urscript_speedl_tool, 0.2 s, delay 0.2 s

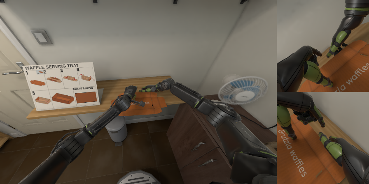R 69 523 526, -21 98 -3, -57 -10 81, 0, tips 65 95 80, 23 82 105, 4 85 112, -13 79 106, -32 69 91. L -24 481 511, 14 83 54, -16 56 -81, 60, tips 15 3 125, 15 -99 125, 6 -44 74, -10 -40 66, -22 -39 60. Base. Head -7 42. Camera 526, 0 67 74, 100 0 0

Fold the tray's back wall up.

speedl(in_tool([0.037, -0.054, -0.007, -0.16, 0.01, -0.02]), a=5) # right
rq_move(255) # right
set_thumb([0.000, 0.000, 0.000]) # right
set_index([0.000, -0.005, -0.003]) # right
set_middle([-0.001, 0.002, -0.005]) # right
set_ring([0.000, 0.000, 0.000]) # right
set_little([0.000, 0.000, 0.000]) # right
speedl(in_tool([0.000, 0.000, 0.000, 0.00, 0.00, 0.00]), a=5) # left
rq_move(79) # left
set_thumb([0.000, 0.000, 0.000]) # left
set_index([0.000, 0.000, 0.000]) # left
set_middle([0.000, 0.000, 0.000]) # left
set_ring([0.000, 0.000, 0.000]) # left
set_little([0.000, 0.000, 0.000]) # left
set_base([0.000, 0.000, 0.00])
set_head([0.00, 0.00])
